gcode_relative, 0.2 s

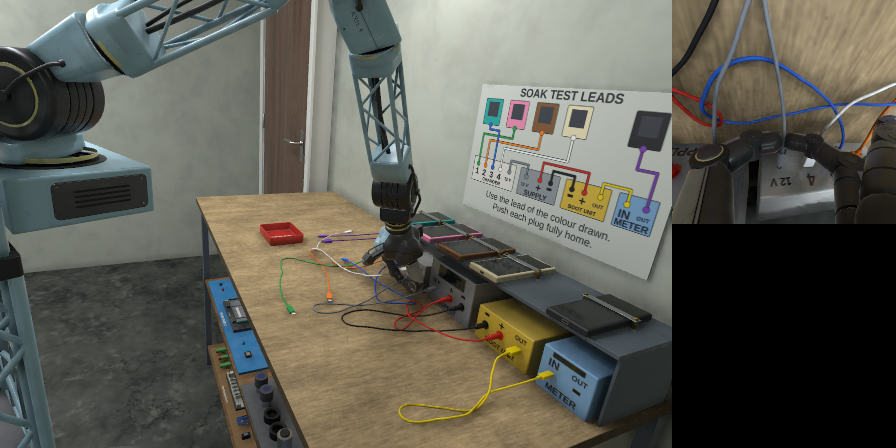R 698 -319 24, 37 4 -93, 27 95 15, 0, tips 0 -14 159, 30 121 161, 0 9 162, -30 125 157. Base. Camera -139 -821 489, 71 63 -32, 68 -73 7

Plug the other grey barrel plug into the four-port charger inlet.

G91 G1 X-0.5 Y0.1 Z4.8 A1.2 B3.9 C0.5 S0.0
M100 (thumb) 0.0 5.9 -3.8
M100 (index) 0.0 -5.7 4.5
M100 (middle) 0.0 -6.7 -5.2
M100 (ring) 0.0 -6.1 4.9
